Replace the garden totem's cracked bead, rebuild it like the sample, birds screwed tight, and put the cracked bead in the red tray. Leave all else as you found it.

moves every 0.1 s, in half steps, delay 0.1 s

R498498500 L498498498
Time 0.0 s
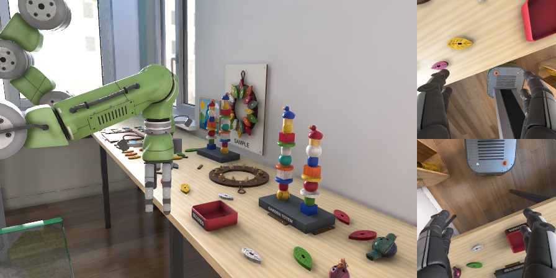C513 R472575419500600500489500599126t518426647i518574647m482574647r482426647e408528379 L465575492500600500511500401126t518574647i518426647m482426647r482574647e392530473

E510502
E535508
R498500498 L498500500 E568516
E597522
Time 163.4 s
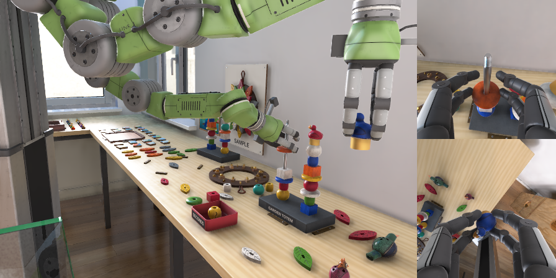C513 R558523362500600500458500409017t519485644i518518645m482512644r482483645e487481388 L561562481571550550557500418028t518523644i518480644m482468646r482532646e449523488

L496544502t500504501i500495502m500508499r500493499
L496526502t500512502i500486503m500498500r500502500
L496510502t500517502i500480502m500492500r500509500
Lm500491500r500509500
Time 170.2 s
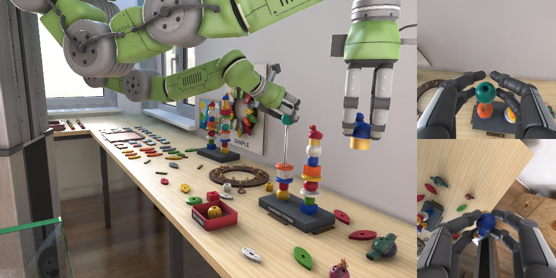C513 R557523362500600500458500409017t519485644i518518645m482512644r482483645e487481388 L561535481571550549557500418007t518513644i518491643m482474647r482524647e450514487

L497580501
L497590501
L496588502
L496574502
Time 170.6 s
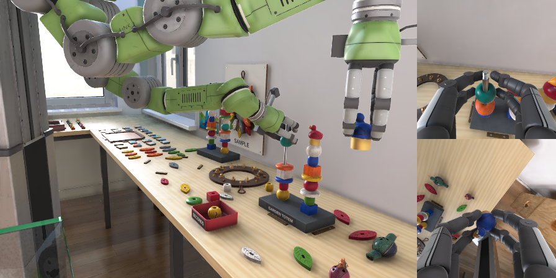C513 R558523362500600500458500409017t519485644i518518645m482512644r482483645e487481388 L561553480571550549557500418007t518513644i518491643m482474647r482524647e449519488

L496558502t500501500
L497538501t500505501i500494501m500509497r500491497
L496522502t500514502i500483503m500499499r500502499
L496508502t500519503i500476504m500492500r500510500
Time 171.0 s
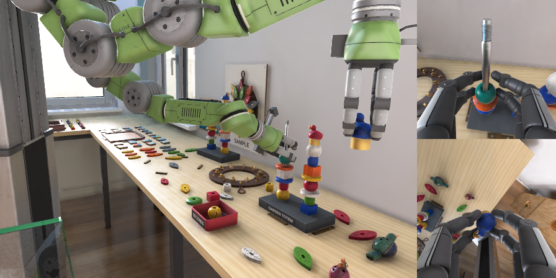C513 R558523362500600500458500409017t519485644i518518645m482512644r482483645e487481388 L561565480571550549557500418018t518519645i518485644m482473646r482524646e449523488

Lt500516502i500480503m500491500r500511500
Li500488501r500509500
Lm500497500
L496498499r500501500
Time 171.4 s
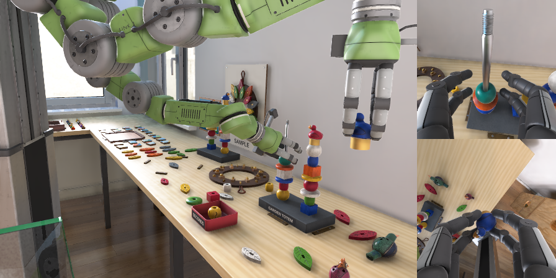C513 R558523362500600500458500409017t519485644i518518645m482512644r482483645e487481388 L561565480571550549557500418052t518534647i518466647m482465646r482534646e449523488

L484496492
L468494483
L444498479500498500500
L426502484500496500500t500497500i500503500m500502500r500498500
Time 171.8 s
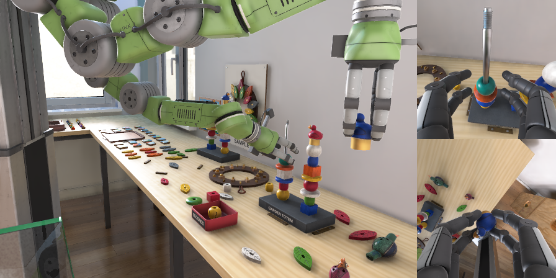C513 R558523362500600500458500409017t519485644i518518645m482512644r482483645e487480388 L554565477571551549557500418054t518535647i518465647m482465646r482535646e444525488

L422518512501494498500t500495500i500505500m500505500r500495500
L424534541501492498500t500495500i500505500
L431544559500490500500t500499500i500502500m500501500r500499500
L436548566500488500500t500495499i500507499m500507499r500493499
